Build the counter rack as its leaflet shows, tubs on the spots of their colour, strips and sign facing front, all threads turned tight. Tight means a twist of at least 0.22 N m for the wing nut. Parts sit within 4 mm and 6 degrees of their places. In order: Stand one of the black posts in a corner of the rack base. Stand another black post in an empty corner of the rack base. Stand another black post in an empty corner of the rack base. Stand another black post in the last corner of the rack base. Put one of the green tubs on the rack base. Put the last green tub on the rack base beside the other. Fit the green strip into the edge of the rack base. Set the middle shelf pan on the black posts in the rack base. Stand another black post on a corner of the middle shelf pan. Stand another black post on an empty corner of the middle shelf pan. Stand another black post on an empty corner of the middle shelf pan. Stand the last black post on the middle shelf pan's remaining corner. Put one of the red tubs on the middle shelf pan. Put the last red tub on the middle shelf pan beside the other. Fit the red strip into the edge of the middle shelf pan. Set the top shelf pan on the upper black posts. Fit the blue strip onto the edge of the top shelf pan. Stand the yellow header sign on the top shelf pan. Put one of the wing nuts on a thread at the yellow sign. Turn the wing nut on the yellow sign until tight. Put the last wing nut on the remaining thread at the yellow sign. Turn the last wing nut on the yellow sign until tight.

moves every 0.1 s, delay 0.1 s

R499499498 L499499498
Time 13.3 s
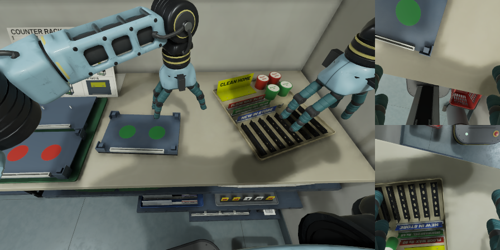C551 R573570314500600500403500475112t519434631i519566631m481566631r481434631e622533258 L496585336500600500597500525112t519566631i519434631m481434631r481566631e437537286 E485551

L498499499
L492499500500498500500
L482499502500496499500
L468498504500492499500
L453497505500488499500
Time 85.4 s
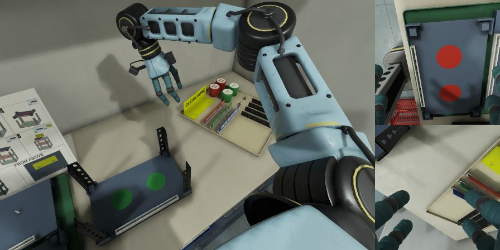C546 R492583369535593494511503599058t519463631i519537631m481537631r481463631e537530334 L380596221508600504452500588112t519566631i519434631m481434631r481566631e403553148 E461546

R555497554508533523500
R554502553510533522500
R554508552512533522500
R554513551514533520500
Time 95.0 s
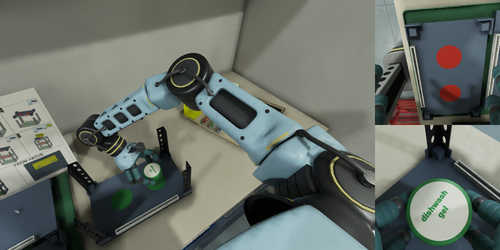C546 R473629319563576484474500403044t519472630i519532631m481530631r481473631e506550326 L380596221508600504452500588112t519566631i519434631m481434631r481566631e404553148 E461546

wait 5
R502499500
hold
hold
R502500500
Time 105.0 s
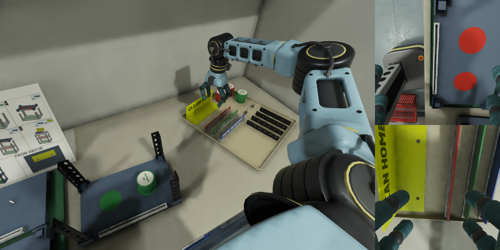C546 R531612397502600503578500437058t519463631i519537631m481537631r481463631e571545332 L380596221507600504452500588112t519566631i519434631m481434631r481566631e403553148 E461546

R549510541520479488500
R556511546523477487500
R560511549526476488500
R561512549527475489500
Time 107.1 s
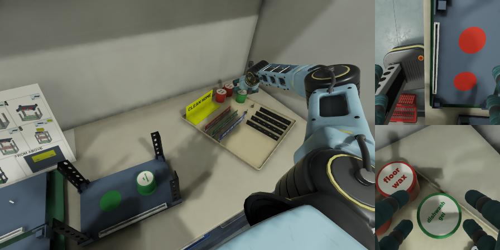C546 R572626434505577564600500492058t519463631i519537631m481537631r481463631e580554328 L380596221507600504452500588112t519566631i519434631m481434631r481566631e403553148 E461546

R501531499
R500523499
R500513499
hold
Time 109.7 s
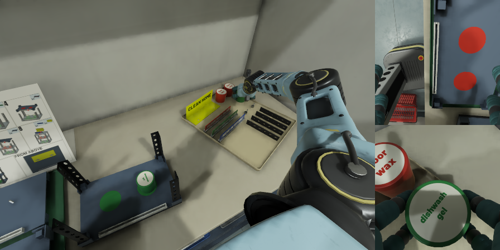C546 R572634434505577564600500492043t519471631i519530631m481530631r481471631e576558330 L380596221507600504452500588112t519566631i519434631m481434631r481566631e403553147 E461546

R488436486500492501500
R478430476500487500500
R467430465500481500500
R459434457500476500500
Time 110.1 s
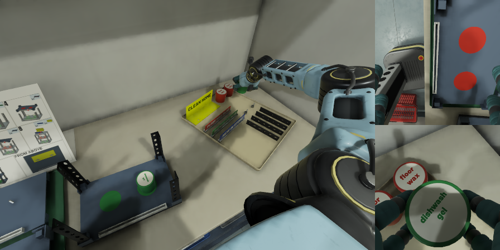C546 R568616430500577564600500500043t519471631i519530631m481530631r481471631e586553324 L380596221507600504452500588112t519566631i519434631m481434631r481566631e403553148 E461546

R454438452501473500500
R452442449500471500500
R449447447500469500500
R447451445500468500500
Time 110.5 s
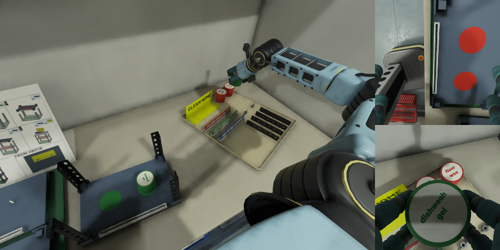C546 R554598416483576562596500526043t519471631i519530631m481530631r481471631e597554314 L380596221508600504452500588112t519566631i519434631m481434631r481566631e403553148 E461546

R445456442500467500500
R443460441500466501500
R442465440499465501500e503503495
R440470439499464501500e500502500
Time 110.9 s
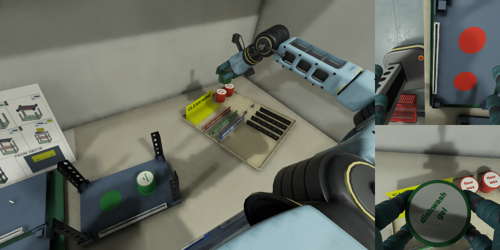C546 R537585399464576554582499557043t519471631i519530631m481530631r481471631e601556308 L380596221507600504452500588112t519566631i519434631m481434631r481566631e403553148 E461546

R439476438499464500500e497501504
R438481437499463500500
R437487436499463500500
R437492436499463501500
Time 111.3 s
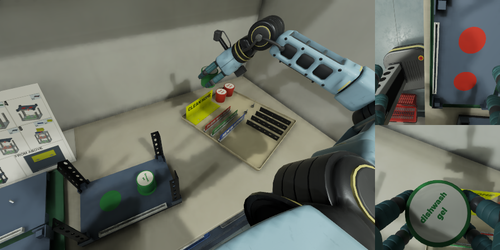C546 R518578381447577537557499582043t519471631i519530631m481530631r481471631e601556309 L380596221507600504452500588112t519566631i519434631m481434631r481566631e403553148 E461546

R437499436499463501500
R437506436499463501500
R437512436499463501500
R438517437499463501500
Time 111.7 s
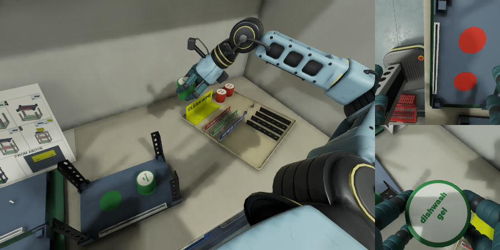C546 R499577362438577515522499598043t519471631i519530631m481530631r481471631e597553313 L380596221507600504452500588112t519566631i519434631m481434631r481566631e403553148 E461546

R438522438499464501500
R439527439499465501500e461485532
R440533440499465501500e454485534
R442536441500466501500e446487534
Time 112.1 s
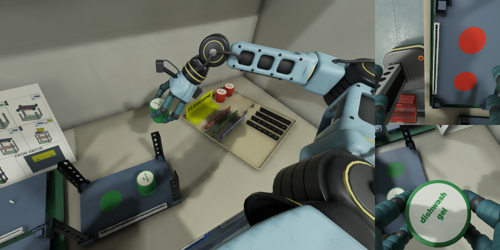C546 R480584343437577490485500599043t519471631i519530631m481530631r481471631e589549322 L380596221507600504452500588112t519566631i519434631m481434631r481566631e403553148 E461546

R444541443500467501500e441491532
R445545444500469501500
R447550446499470501500
R449554448499471501500
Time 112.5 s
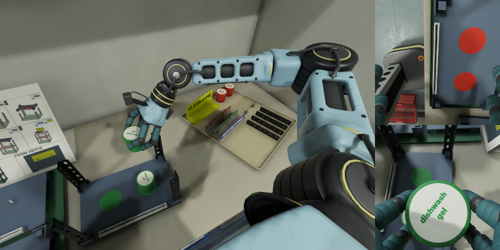C546 R463596326444577470453500588043t519471631i519530631m481530631r481471631e572545332 L380596221507600504452500587112t519566631i519434631m481434631r481566631e403553148 E461546

R450556449499472501500
R452558450500473501500
R458557456500476501500
R466555464500481501500e438532496
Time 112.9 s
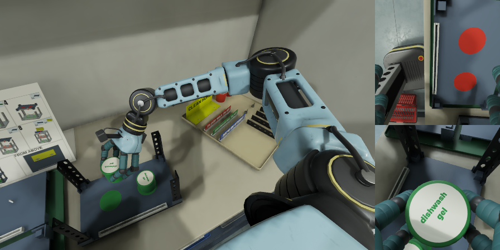C546 R448613311456577454429501570043t519471631i519530631m481530631r481471631e549550338 L380595221507600504452500588112t519566631i519434631m481434631r481566631e403553148 E461546

R478547475500488501500e456527494
R488537485500493501500e473519495
R496524492
hold
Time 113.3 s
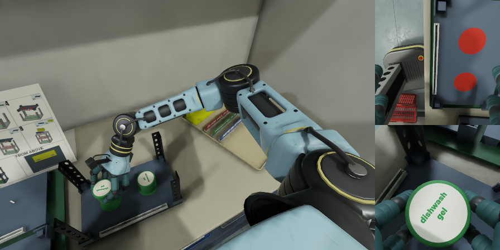C546 R441628303462577448419501559043t519471631i519530631m481530631r481471631e534559337 L380596221508600504452500587112t519566631i519434631m481434631r481566631e404553148 E461546

hold
hold
hold
R501500500
hold
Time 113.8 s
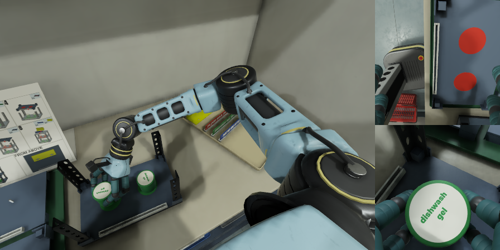C546 R440630303462577448419500559043t519471631i519530631m481530631r481471631e533560337 L380596221508600504452500588112t519566631i519434631m481434631r481566631e403553148 E461546

R502502500501501500500
R502503499
R502505499
R503506498501500500500
R502507499
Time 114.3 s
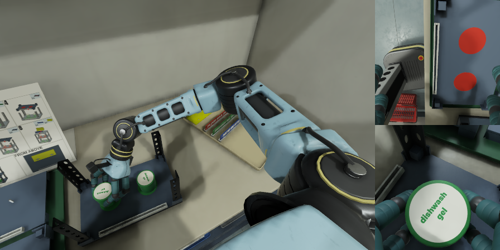C546 R440630303462577449420500560043t519471631i519530631m481530631r481471631e533560337 L380596221508600504452500588112t519566631i519434631m481434631r481566631e403553148 E461546

R502507499
R501507500
R502506500
hold
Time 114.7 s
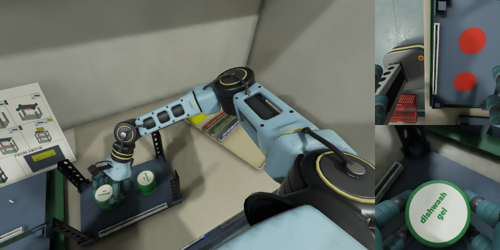C546 R441633302462577449419500559043t519471631i519530631m481530631r481471631e532561337 L380596221508600504452500588112t519566631i519434631m481434631r481566631e403553148 E461546

R502502500
R501499500
hold
hold
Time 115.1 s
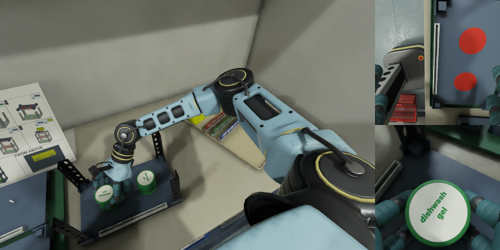C546 R441634303462577449419499559043t519471631i519530631m481530631r481472631e532561337 L380596221508600504452500588112t519566631i519434631m481434631r481566631e403553148 E461546

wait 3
R502500500t500506499i500489498m500489498r500510498
Rt500502499i500496499m500496499r500503499
Rt500499500i500501500m500501500r500499500
Rt500497500i500503500m500503500r500497500
Rt500495500i500505500m500505500r500495500
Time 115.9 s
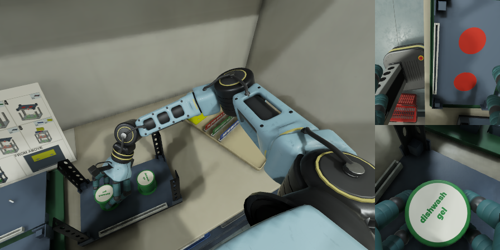C546 R441633303462577449419500559045t519470631i519531631m481530631r481470631e532561337 L380596221508600504452500588112t519566631i519434631m481434631r481566631e403553148 E461546

Rt500493500i500507500m500507500r500492500
Ri500505500m500505500r500494500
Ri500502500
R501498500t500499500
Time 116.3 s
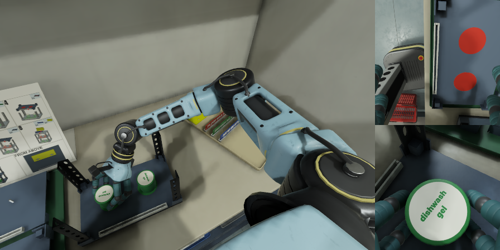C546 R441634303462577449419500559057t519463631i519537631m481536631r481464631e532561337 L380595221508600504452500588112t519566631i519434631m481434631r481566631e403553148 E461546

R501491500
R502482500500501500500
R505466502501503500500
R507455503501505499500
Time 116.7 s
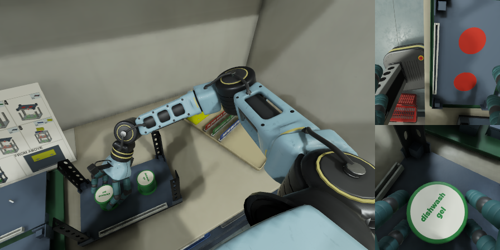C546 R441631303462577449420500560059t519463631i519537631m481537631r481463631e533561337 L380596221508600504452500588112t519566631i519434631m481434631r481566631e403553148 E461546

R507461503
R505475502
hold
hold
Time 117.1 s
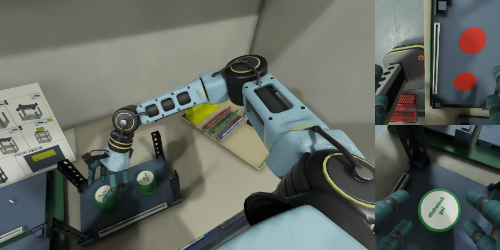C546 R442620304461578452422500563059t519463631i519537631m481537631r481463631e537554338 L380595221508600504452500588112t519566631i519434631m481434631r481566631e403553148 E461546

hold
hold
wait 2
R502499500
hold
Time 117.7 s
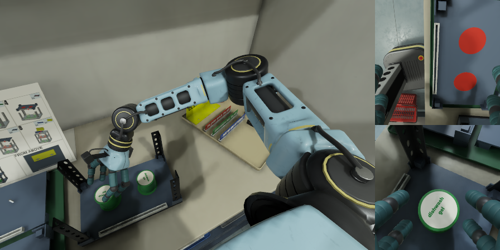C546 R442620304461578452422500563059t519463631i519537631m481537631r481463631e537554338 L380595221508600504452500587112t519566631i519434631m481434631r481566631e403553148 E461546

hold
R514477509502510499500t500512500i500488500m500488500r500512500
R525456518503521498500e538463500
R537439527504531496500t500512500i500488500m500488500r500512500e558453497
R544434530504537494500t500512500i500487500m500488500r500512500e563454491
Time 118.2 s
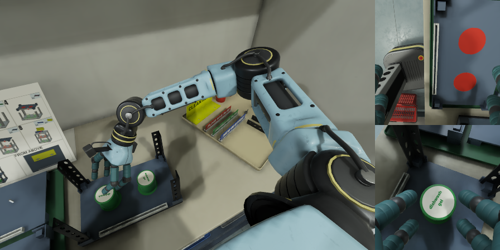C546 R446613307456580458430499572040t519473631i519528631m481528631r481472631e542550338 L380596221508600504452500588112t519566631i519434631m481434631r481566631e404553148 E461546

R547437532504539493500t500503500i500497500m500497500r500503500e563463486
R547443534503540492500t500505499i500492498m500493498r500507499e558471482
R546451534503541492500t500504500i500495500m500495500r500504500
R546457535502541491500i500495500
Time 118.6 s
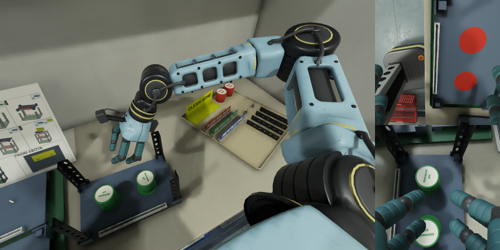C546 R461592319449585484469500595021t519481631i519519631m481519630r481481631e564536333 L380595221508600504452500588112t519566631i519434631m481434631r481566631e403553148 E461546

R546462535501542491500t499500500i500500501m500501500r500500501
R546466536500542491500t500504498i500494498m500494498r500506498
R546471536499542490500t500501500i500499500m500499500r500501500
R546477536498542490500t500503500i500495499m500495499r500505499
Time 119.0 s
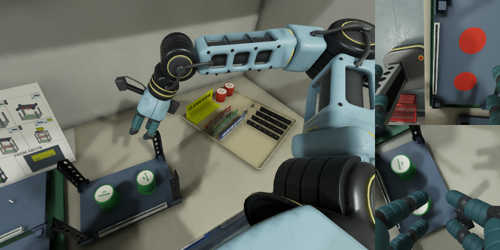C546 R473582329453588503507500600015t519484630i519515631m481516630r481484630e574534329 L380595221508600504452500588112t519566631i519434631m481434631r481566631e403553148 E461546

R546482536498542490500t500505498i500492497m500492497r500508497e517499490
R546486537497542491500t500499501i500502501m500501501r500500501
R546491537496542491500i500504501
R546496537495542492500
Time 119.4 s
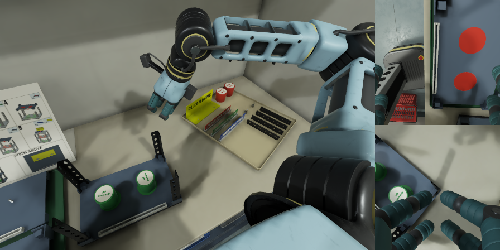C546 R488577342468593519553501585012t519485631i519514630m481514630r481486630e581536325 L380595221508600504452500588112t519566631i519434631m481434631r481566631e403553148 E461546

R546502537495542492500t500499500
R545508537494542493500
R546513537493542493500r500499500
R546517538493542494500
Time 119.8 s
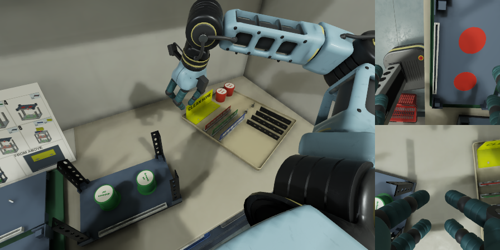C546 R500578352482596523580501559016t519484631i519516631m481516631r481485631e584538324 L380595221508600504452500588112t519566631i519434631m481434631r481566631e403553148 E461546

R546522538492542495500
R546527538492542496500
R546532538492542498500
R547537538492542498500
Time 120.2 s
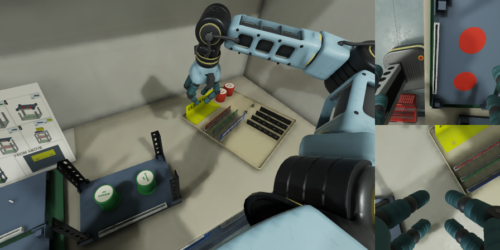C546 R514584363495598519598501520016t519484631i519516631m481516631r481484631e586542323 L380595221508600504452500588112t519566631i519434631m481434631r481566631e403553148 E461546

R547543538492541499500
R547548538492541500500
R547556538492541501500
R547560537493541502500
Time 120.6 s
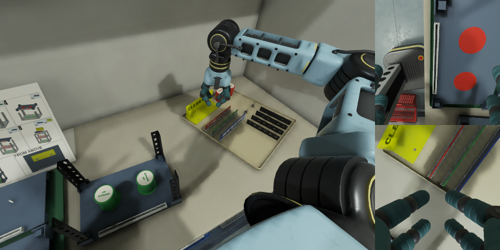C546 R527597375502599510597500477016t519484631i519516631m481516631r481484631e587546323 L380595221507600504452500588112t519566631i519434631m481434631r481566631e403553148 E461546

R545560535494539502500
R541556531495535502500
R532544524497528502500
R524533517498520502500
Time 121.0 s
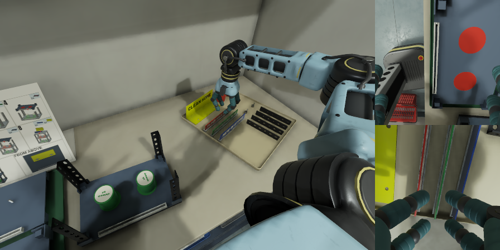C546 R541617386502600500579499438016t519484631i519516631m481516631r481484631e585548325 L380595221507600504452500587112t519566631i519434631m481434631r481566631e403553148 E461546

R515519510500512501500
R508510505
hold
hold
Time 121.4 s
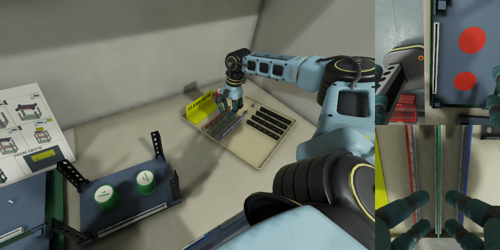C546 R545622388501600500572499431016t519484631i519516631m481516631r481484631e584549325 L380595221507600504452500588112t519566631i519434631m481434631r481566631e403553148 E461546

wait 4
R500499499
hold
hold
R500503499500500501500
R500507499
R501516499
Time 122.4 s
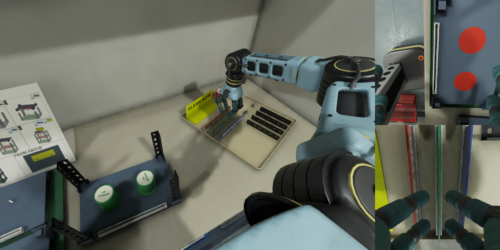C546 R545622389501600500572500430016t519484631i519516631m481516631r481484631e584549325 L380595221507600504452500588112t519566631i519434631m481434631r481566631e403553148 E461546

R502523499500500501500
R502529498e496509503 Le499499501
R502530499e495509504
R501526499e496508504
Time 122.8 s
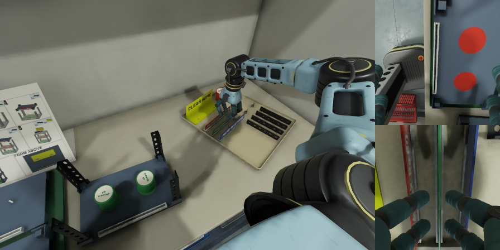C546 R545628389500600500572500431016t519484631i519516631m481516631r481484631e583550326 L380595221507600504452500587112t519566631i519434631m481434631r481566631e403553148 E461546

R501519499
R500511499
hold
hold
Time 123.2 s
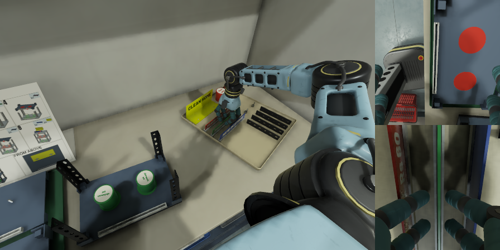C546 R545635389500600500572500431016t519484631i519516631m481516631r481484631e582552327 L380595221507600504452500588112t519566631i519434631m481434631r481566631e403552148 E461546

hold
hold
Rt500505500i500496500m500495500r500505500
hold
Rt500505500i500496500m500495500r500505500
